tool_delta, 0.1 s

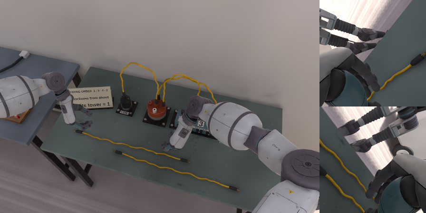R 27 1011 500, -43 84 34, -39 17 -91, 20, tips 21 38 153, 33 78 155, 9 78 155. L -371 1014 621, 57 78 25, 7 -35 93, 20, tips 21 -38 153, 34 -78 155, 9 -79 155. Camera 1149, -1 83 56, 100 2 0

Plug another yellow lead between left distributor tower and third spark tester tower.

R524512510490516498499t500500500 L521486508512515505499t500500501i500500500m500500500
